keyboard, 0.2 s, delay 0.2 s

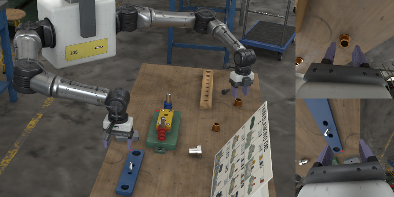R -80 902 1288, 0 100 1, -99 -1 17, 72. L 442 940 1762, 0 100 0, 93 0 37, 47. Base. Camera 1003, 1 49 87, 100 -3 0

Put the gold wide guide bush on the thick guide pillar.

R> d11 f4 s9
